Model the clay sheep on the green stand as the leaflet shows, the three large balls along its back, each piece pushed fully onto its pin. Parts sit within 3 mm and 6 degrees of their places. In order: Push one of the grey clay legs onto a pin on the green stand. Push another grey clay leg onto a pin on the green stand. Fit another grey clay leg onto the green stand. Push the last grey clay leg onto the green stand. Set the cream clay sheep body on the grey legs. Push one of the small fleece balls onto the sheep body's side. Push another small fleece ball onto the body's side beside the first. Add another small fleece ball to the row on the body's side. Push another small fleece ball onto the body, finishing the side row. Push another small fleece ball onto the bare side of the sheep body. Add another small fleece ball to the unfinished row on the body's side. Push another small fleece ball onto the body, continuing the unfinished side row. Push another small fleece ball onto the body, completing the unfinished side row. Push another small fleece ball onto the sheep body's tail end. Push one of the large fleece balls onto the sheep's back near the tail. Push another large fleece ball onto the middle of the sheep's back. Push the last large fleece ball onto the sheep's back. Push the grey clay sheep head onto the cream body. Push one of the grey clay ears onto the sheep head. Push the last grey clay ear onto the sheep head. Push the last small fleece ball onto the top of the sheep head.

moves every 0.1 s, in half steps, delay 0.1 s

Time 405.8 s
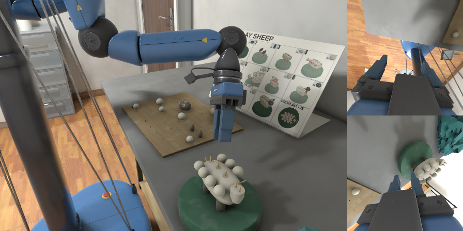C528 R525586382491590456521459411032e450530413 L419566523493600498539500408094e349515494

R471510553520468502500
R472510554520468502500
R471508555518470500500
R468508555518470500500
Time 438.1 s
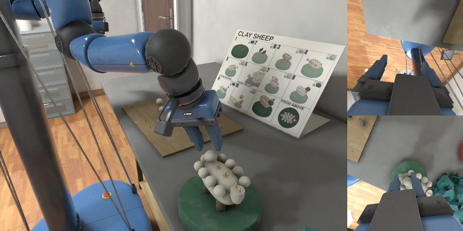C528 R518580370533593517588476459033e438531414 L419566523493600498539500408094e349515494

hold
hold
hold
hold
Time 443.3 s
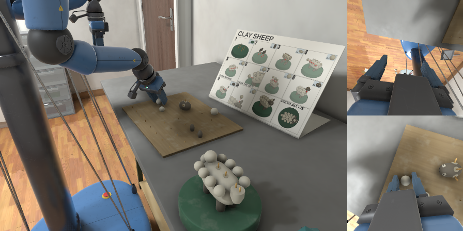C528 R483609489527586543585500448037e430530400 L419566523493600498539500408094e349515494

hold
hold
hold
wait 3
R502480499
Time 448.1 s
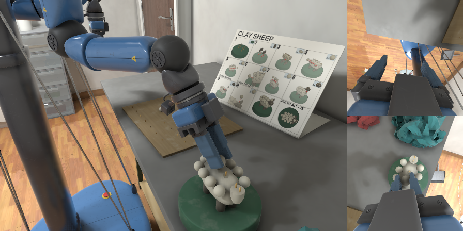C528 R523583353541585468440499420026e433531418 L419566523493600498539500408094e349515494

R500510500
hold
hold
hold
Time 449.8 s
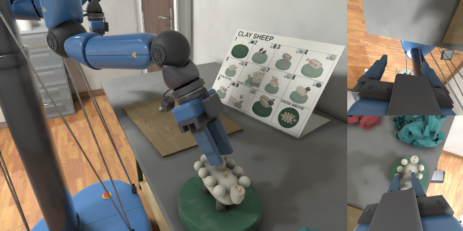C528 R523578356540586469443497418037e432531418 L419566523493600498539500408094e349515494

R516492588501474514500
R517510603503470516500
R515520607503468516500
R514522605501468517500
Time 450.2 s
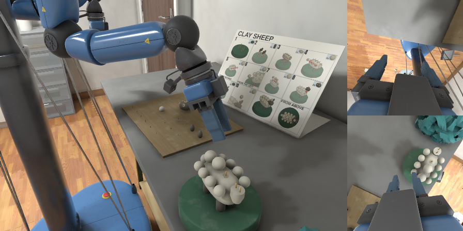C528 R527579378536591478462493408037e430531417 L419566523493600498539500408094e349515494

R514524605503468516500
R511524605503470516500
R510524606504470517500
R510524606504468517500
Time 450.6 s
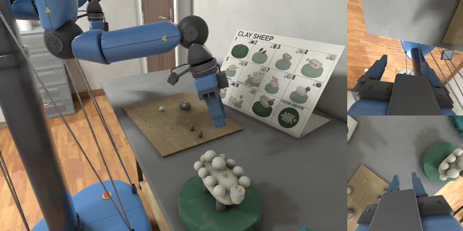C528 R529584401528595486485490402037e433531414 L419566523493600498539500408094e349515494

R510524606503468516500
R510524606504468515500
R510524606504470515500
R510524606503470516500
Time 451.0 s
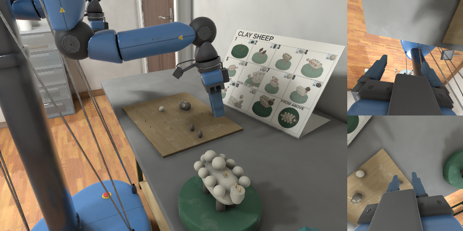C528 R531589424519598493510491401037e441531415 L419566523493600498539500408094e349515494

R508522605504468517500
R508522605504468517500
R509522599503472516500
R508524595503474513500
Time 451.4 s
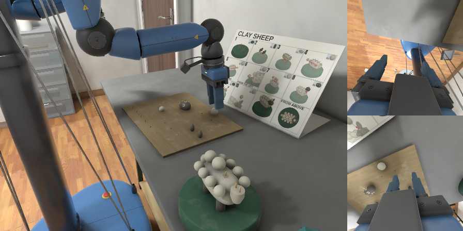C528 R533594447508600498533495406037e454530420 L419566523493600498539500408094e349515494

R508524579503476510500
R507524562503480510500
R502526540502488506500
R501524520503494503500
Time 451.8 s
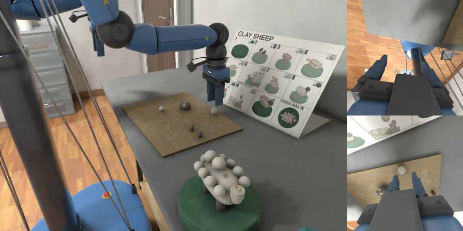C528 R534600461501600499547499412037e463527426 L419567523493600498539500408094e349515494

R499514508501498502500
hold
R500500500
hold
R500502500
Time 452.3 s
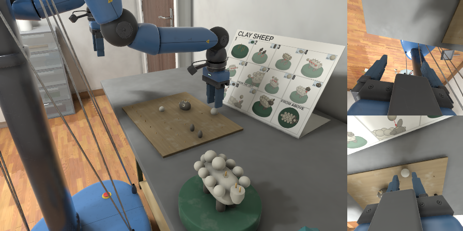C528 R534602462500600500548500412037e464526427 L419566523493600498539500408094e349515494

R500514500
R500526500
R500530500
R500526500
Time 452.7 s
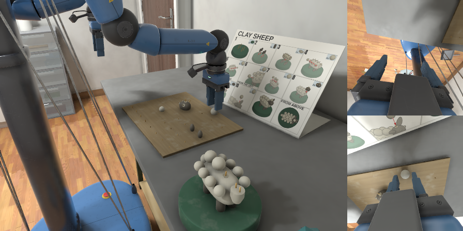C528 R534606462500600500548500412037e465526428 L419566523493600498539500408094e349515494

R500520500
R500512500
R500506500
hold
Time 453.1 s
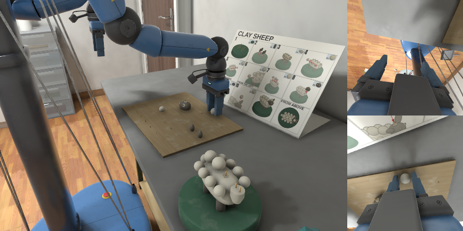C528 R534610462500600500548500412037e466526428 L419566523493600498539500408094e349515494

hold
hold
R500500500500500500463
hold
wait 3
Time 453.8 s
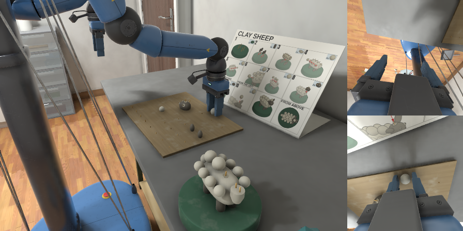C528 R534610462500600500548500412027e467526428 L419566523493600498539500408094e349515494

hold
hold
hold
R499480498
R498460491500496500500
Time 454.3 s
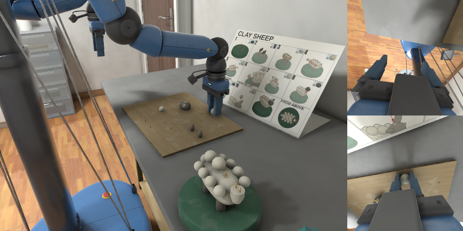C528 R534609462500600500548500412026e466526428 L419567523493600498539500408094e349515494

R496454467500488500500
R496454441502478499500
R492460418502470499500
R491468404500466500500
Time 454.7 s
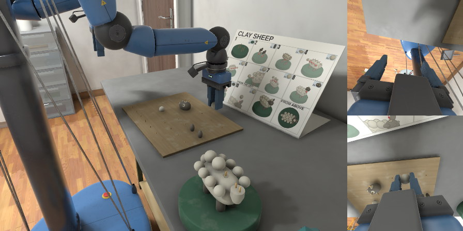C528 R533599450501600501561500420026e458529422 L419567523493600498539500408094e349515494

R493474400500464500500
R493474400500462500500
R491476398500462500500
R491476398500464500500
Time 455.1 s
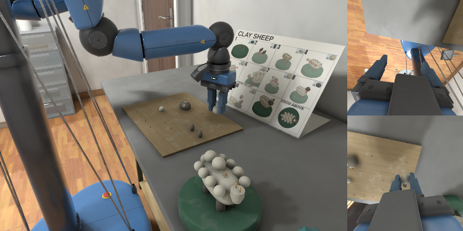C528 R531593428501600503580501440026e452530416 L419566523493600498539500408094e349515494

R490474400500464500500
R491474401500462500500
R493476400500462500500
R491476398500464500500
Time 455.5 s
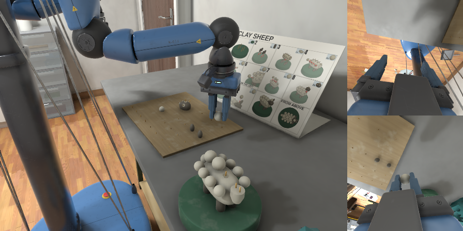C528 R529587406500600504594501465026e450530413 L419566523494600498539500408094e349515494

R491476398500464500500
R491474398500462500500
R490474400500462500500
R490474400500464500500
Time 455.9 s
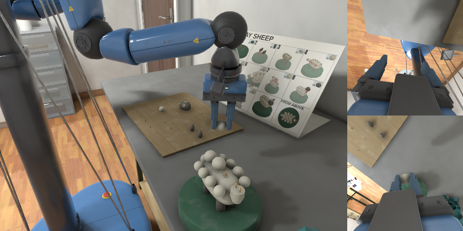C528 R527581385500600506600501493026e453530409 L419566523493600498539500408094e349515494

R491476398500464500500
R491476398502462499500
R491482404503464500500
R490488410501468502500
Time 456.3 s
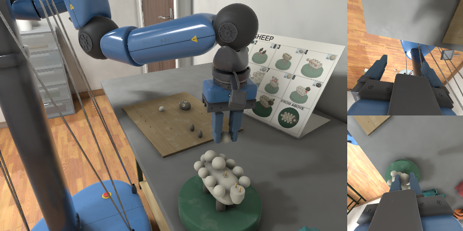C528 R525577363498600507598500520026e459528401 L419566523494600498539500408094e349515494

R490496422500472500500
R492504437499476498500
R494514458499484498500
R497518477500492500500
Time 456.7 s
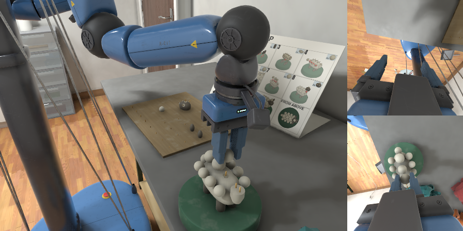C528 R524578349498600507593499537026e463526394 L419566523493600498539500408094e349515494

R498512491500496500500
hold
hold
hold
hold
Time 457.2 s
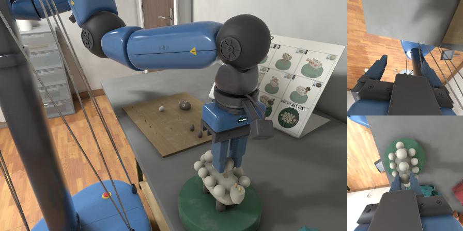C528 R523579348497600507592499539026e463525394 L419566523493600498539500408094e349515494

R501506502498500501500
R503512500
R503514500
R501514502
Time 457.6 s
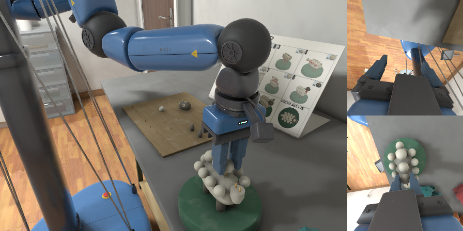C528 R524581348497600507592500539026e463525394 L419566523493600498539500408094e349515494

R498514504
R498512504
R498512501
R498510501
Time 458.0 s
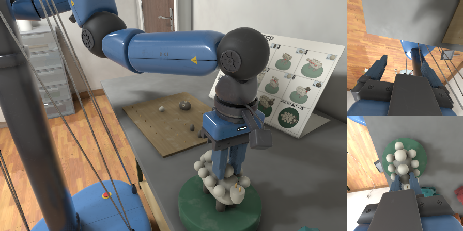C528 R524585348497600507592500539026e463525394 L419566523493600498539500408094e349515494

R498506501
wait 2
R498506501500500500510
R498506501500500500507
hold
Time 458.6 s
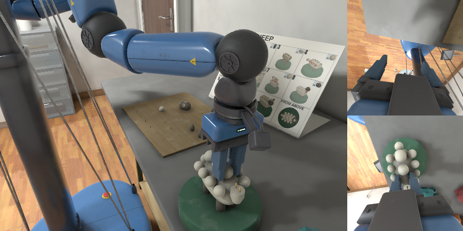C528 R524585348497600506592500539026e463526394 L419567523494600498539500408094e349515494

hold
hold
hold
hold
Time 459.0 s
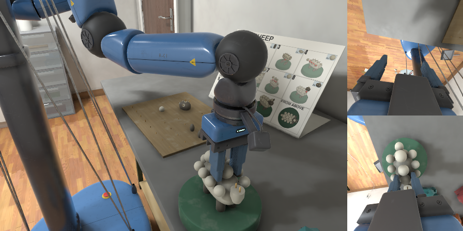C528 R523585348497600506592500539033e463526394 L419567523493600498539500408094e349515494

hold
R500486503500502500500
R501468507500506500500
R499464524500516500500
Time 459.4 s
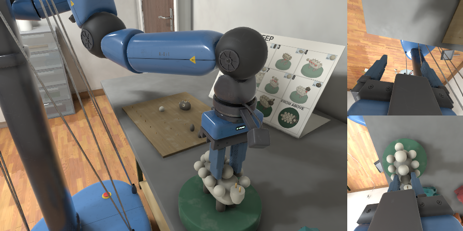C528 R524582349497600506593500537033e462526395 L419566523493600498539500408094e349515494

R495472538502522499500
R494484528502516499500
R498496510
hold
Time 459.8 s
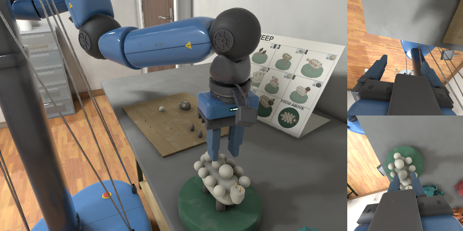C528 R523578354499600507596499527033e460527398 L418567523494600498539500408094e349515494

hold
hold
hold
R496496527500516500515
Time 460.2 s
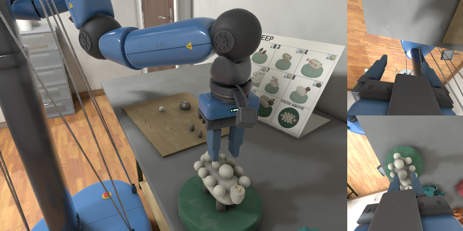C528 R523578354499600507596499527033e460527398 L419566523493600498539500408094e349515494

R495496553499532498500
R492498563500536497500
R492500563502538499500
R491504562502538499500
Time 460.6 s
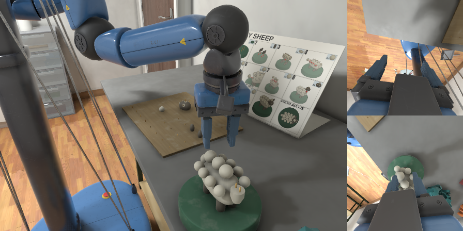C528 R521578367502600507600498500048e453529405 L419567523493600498539500408094e349515494

R493508560502536499500
R494510559502536499500
R493510560500536497500
R491510562500536497500
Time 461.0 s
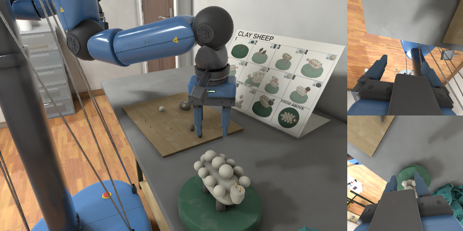C528 R520580380505600506596497473048e445531411 L419566523493600498539500408094e349515494

R491510562502538499500
R491510562503538497500
R493510560502536496500
R493510560502536499500
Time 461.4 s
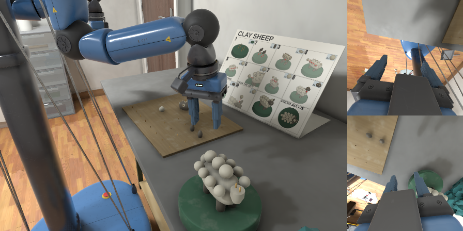C528 R518582394509600505585495447048e437531415 L419566523493600498539500408094e349515494

R493510560502536499500
R493510560503536497500
R491510562503538497500
R491510562502538499500
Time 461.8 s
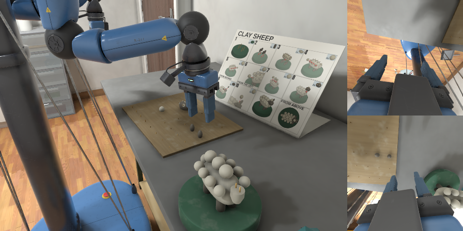C528 R516584408511599503566495425048e431531415 L419566523493600498539500408094e349515494

R491510562502536499500
R491510562503536497500
R491510562503538497500
R491510562503538497500
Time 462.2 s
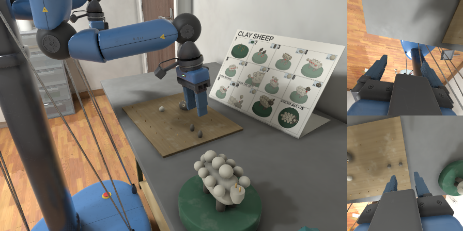C528 R515586421513599500542495409048e427530413 L419566523493600498539500408094e349515494

R490510560503536497500
R491510562502536499500
R490510563502538499500
R491510562503538497500
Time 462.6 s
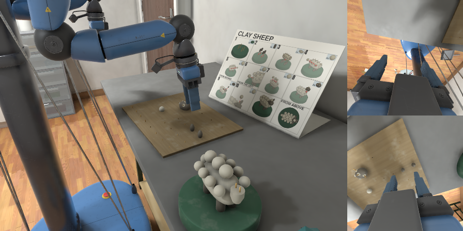C528 R512589435514599497515495401048e428531411 L419566523493600498539500408094e349515494

R491512562503536497500
R491510562503536497500
R490510563503536497500
R490510563503538497500
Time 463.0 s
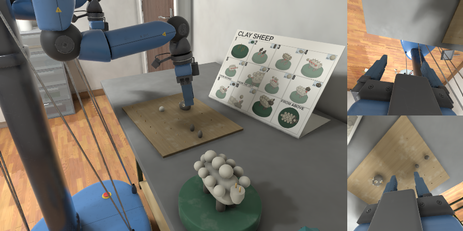C528 R510591449515599494487496401048e433531411 L419566523493600498539500408094e349515494

R490510563504538499500
R491510562503536500500
R491510562502536499500
R490512560503536497500
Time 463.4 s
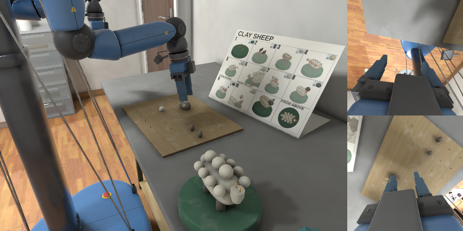C528 R508594463515599491459498409048e440531415 L419566523493600498539500408094e349515494

R490512557503534497500
R492514550502528499500
R493518539502524499500
R496524527503516500500
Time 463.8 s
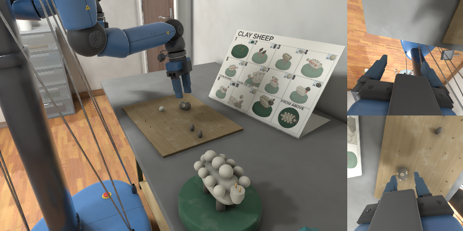C528 R506597474514598489440499420048e445531421 L419566523493600498539500408094e349515494

R497526515503508500500
R498516507502504499500
R498504501500502500500
hold
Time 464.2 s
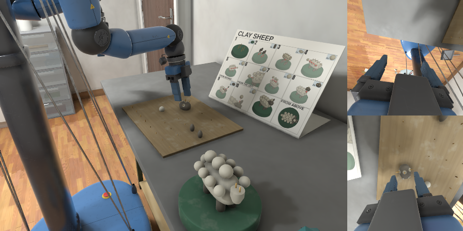C528 R506601476514598489436500423048e446530423 L419566523493600498539500408094e349515494

hold
R500516500
R500530500
R500534500
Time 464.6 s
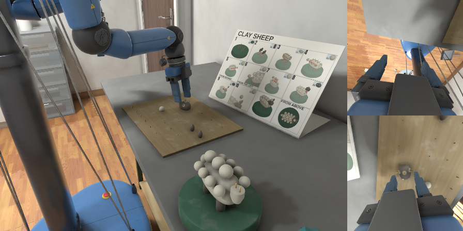C528 R506604476513598489436500423048e447530424 L419566523493600498539500408094e349515494

R500530500
R500522500
R500514500
R500506500
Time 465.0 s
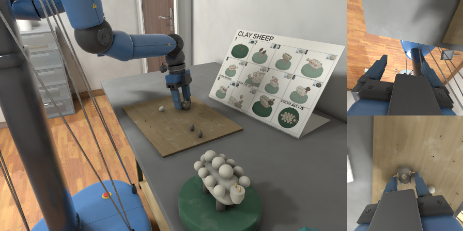C528 R506610476513598489436500423048e447530424 L419566523493600498539500408094e349515494

R500502500
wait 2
R500500500500500500460
R500500500500500500460
R500498500500500500460
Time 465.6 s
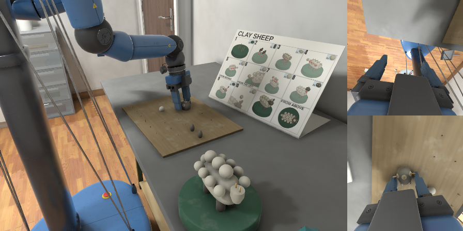C528 R506610476513598489436500423046e448530425 L419566523493600498539500408094e349515494

R500498500500498500460
R500500500500500500490
R500500500500500500490
R500498500500500500490
hold
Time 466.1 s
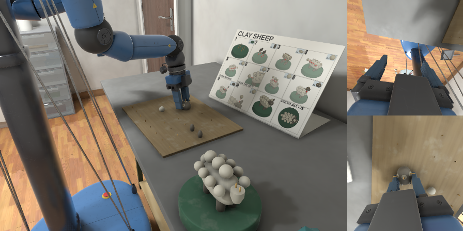C528 R506610476513598489437500423036e447530424 L419566523493600498539500408094e349515494

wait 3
R500480497
R502460493500496500500
R505456475500486500500
R507458452500476500500
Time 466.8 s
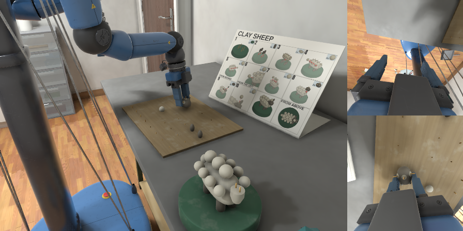C528 R506604475514598490439500421036e445531421 L419567523493600498539500408094e349515494

R512466439500468500500
R514476432498464501500
R514482429498464501500
R514484432497464500500
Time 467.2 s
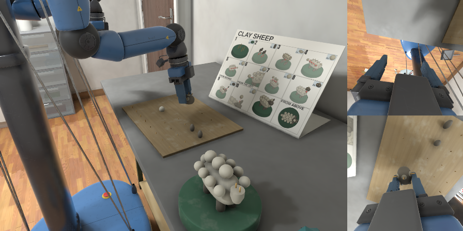C528 R509597461515599493460500408036e438531414 L419566523493600498539500408094e349515494

R514484432497462500500
R512484430498462501500
R512484430500462500500
R514484432499464498500
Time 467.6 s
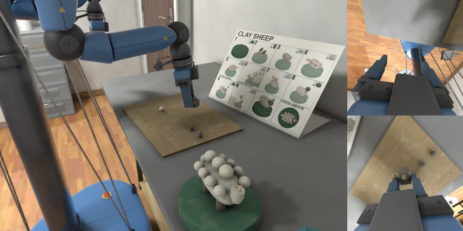C528 R512594445516599498488500401036e431531410 L419567523493600498539500408094e349515494

R512484430497464500500
R514484432498462501500
R514484432498462501500
R512484430497462500500
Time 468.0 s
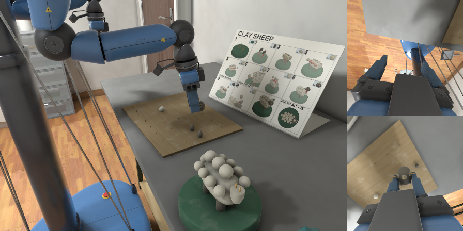C528 R515590430516599502516500401036e428530412 L419566523494600498539500408094e349515494

R511484431497462500500
R511484431498464501500
R512484433498464501500
R514484432500462500500
